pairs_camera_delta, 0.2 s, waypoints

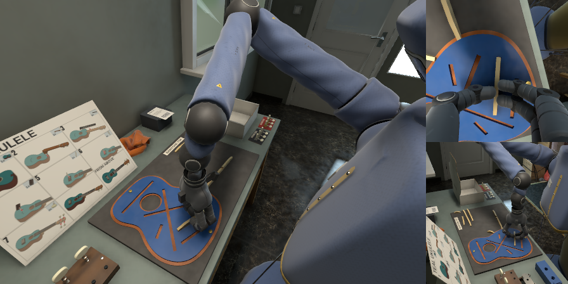R -58 238 655, -6 78 62, 63 51 -59, 1, tips 0 -13 159, 15 10 160, -15 10 160. Base. Camera 625, 6 -78 -62

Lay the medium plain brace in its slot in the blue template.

position x=+0 y=+1 z=+1 grip=-1 thumb thumb_x=+0 thumb_y=+4 thumb_z=-2 index index_x=+0 index_y=-2 index_z=-1 middle middle_x=+0 middle_y=-2 middle_z=-1 | base forward=+0 left=+0 turn_left=+0.0
